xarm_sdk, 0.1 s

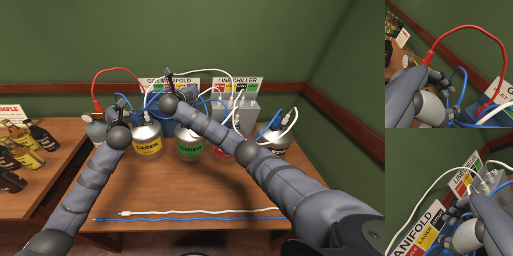R 739 -156 361, 94 3 -34, 4 -100 2, 24, tips 16 27 125, 24 67 125, 6 66 125, -10 40 66, -22 39 59. L 696 111 319, 82 -42 -39, -51 -84 -17, 23, tips 18 -29 124, 23 -68 126, 6 -66 126, -10 -42 59, -22 -41 54. Base. Camera 131 -22 682, 71 -20 -68, -27 -96 0
right.set_servo_cartesian([739.3, -156.2, 361.0, 175.8, -70.3, 6.3])
right.set_gripper_position(217)
right.move_thumb(15.6, 27.0, 124.7)
right.move_index(23.8, 66.6, 125.5)
right.move_middle(6.2, 66.3, 125.1)
right.move_ring(-9.9, 40.1, 65.6)
right.move_little(-21.6, 39.2, 59.2)
left.set_servo_cartesian([696.4, 110.6, 319.2, -156.9, -64.9, -52.3])
left.set_gripper_position(200)
left.move_thumb(17.8, -29.2, 124.0)
left.move_index(23.3, -67.6, 125.8)
left.move_middle(5.7, -66.0, 125.8)
left.move_ring(-9.8, -42.0, 58.9)
left.move_little(-21.9, -40.5, 53.6)
base.move(0.0, 0.0, 0.0)

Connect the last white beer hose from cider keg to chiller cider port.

right.set_servo_cartesian([701.3, -180.3, 381.6, 173.1, -67.1, 13.6])
right.set_gripper_position(210)
right.move_thumb(14.9, 27.4, 124.1)
right.move_index(23.6, 66.3, 125.5)
right.move_middle(6.2, 66.8, 124.3)
right.move_ring(-10.0, 40.1, 66.3)
right.move_little(-21.4, 39.2, 59.3)
left.set_servo_cartesian([681.9, 115.7, 344.9, -157.2, -59.4, -54.7])
left.set_gripper_position(205)
left.move_thumb(16.4, -28.0, 124.1)
left.move_index(23.6, -66.7, 125.6)
left.move_middle(6.2, -66.6, 125.8)
left.move_ring(-9.8, -40.8, 62.7)
left.move_little(-21.4, -40.0, 56.4)
base.move(0.3, 0.0, 0.0)
